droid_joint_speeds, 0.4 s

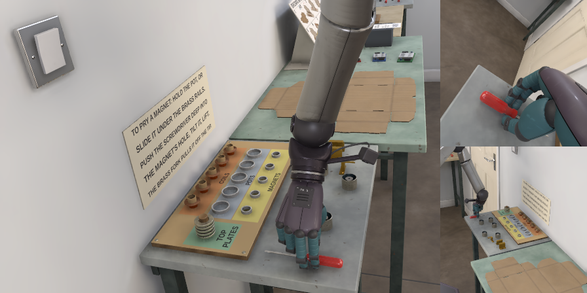R joints -31 68 -25 101 -86 -58 23, 442 183 2, 1 0 -100, -6 100 0, 15, tips 15 30 124, 24 60 125, 6 60 125, -10 40 66, -22 39 59. Torso joints 787. Base. Camera 242 772 554, 46 -77 -44, -88 -44 -15

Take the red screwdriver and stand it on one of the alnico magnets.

[-0.02, -0.08, -0.02, 0.04, -0.04, -0.01, 0.04, 1.00, 0.001, 0.012, -0.002, -0.001, -0.003, -0.001, 0.000, -0.006, -0.002, 0.000, 0.000, -0.010, 0.001, 0.000, -0.006, 0.001, 0.000, 0.000, 0.000]
